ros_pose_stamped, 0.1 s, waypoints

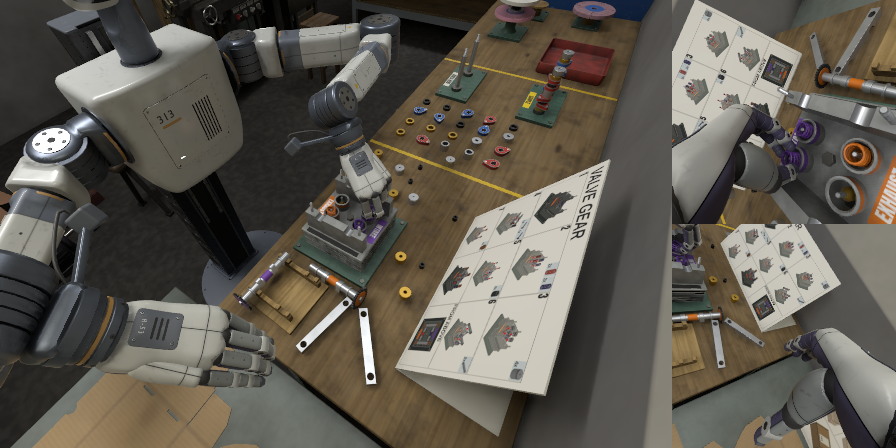R 562 -285 252, 0 0 -100, 76 65 0, 96, tips 15 -12 123, 21 106 124, 4 106 125, -13 107 122, -28 104 102. L 527 105 115, 10 17 -98, -87 50 0, 13, tips 16 -33 125, 24 -61 125, 6 -62 126, -10 -42 59, -22 -41 53. Camera 766 -271 657, -40 44 -80, 80 60 -6
right_pose: {position: {x: 0.5624, y: -0.2847, z: 0.2518}, orientation: {x: -0.419, y: -0.908, z: 0.000, w: 0.000}}
right_gripper: {position: 0.0960}
right_thumb: {thumb_x: 0.0150, thumb_y: -0.0121, thumb_z: 0.1231}
right_index: {index_x: 0.0211, index_y: 0.1057, index_z: 0.1242}
right_middle: {middle_x: 0.0040, middle_y: 0.1064, middle_z: 0.1253}
right_ring: {ring_x: -0.0125, ring_y: 0.1067, ring_z: 0.1216}
right_little: {little_x: -0.0281, little_y: 0.1044, little_z: 0.1022}
left_pose: {position: {x: 0.5272, y: 0.1051, z: 0.1152}, orientation: {x: -0.500, y: 0.860, z: 0.049, w: 0.089}}
left_gripper: {position: 0.0133}
left_thumb: {thumb_x: 0.0155, thumb_y: -0.0331, thumb_z: 0.1249}
left_index: {index_x: 0.0241, index_y: -0.0605, index_z: 0.1248}
left_middle: {middle_x: 0.0063, middle_y: -0.0621, middle_z: 0.1255}
left_ring: {ring_x: -0.0098, ring_y: -0.0419, ring_z: 0.0592}
left_little: {little_x: -0.0218, little_y: -0.0409, little_z: 0.0532}

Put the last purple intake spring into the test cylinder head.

right_pose: {position: {x: 0.5629, y: -0.2843, z: 0.2511}, orientation: {x: -0.419, y: -0.908, z: -0.003, w: -0.001}}
right_thumb: {thumb_x: 0.0149, thumb_y: -0.0120, thumb_z: 0.1231}
right_index: {index_x: 0.0211, index_y: 0.1056, index_z: 0.1243}
right_ring: {ring_x: -0.0126, ring_y: 0.1067, ring_z: 0.1216}
right_little: {little_x: -0.0281, little_y: 0.1043, little_z: 0.1022}
left_pose: {position: {x: 0.5267, y: 0.1050, z: 0.1127}, orientation: {x: -0.500, y: 0.860, z: 0.050, w: 0.088}}
left_gripper: {position: 0.0181}
left_thumb: {thumb_x: 0.0154, thumb_y: -0.0296, thumb_z: 0.1250}
left_index: {index_x: 0.0241, index_y: -0.0641, index_z: 0.1248}
left_middle: {middle_x: 0.0063, middle_y: -0.0654, middle_z: 0.1257}
left_ring: {ring_x: -0.0098, ring_y: -0.0419, ring_z: 0.0591}
left_little: {little_x: -0.0216, little_y: -0.0410, little_z: 0.0531}
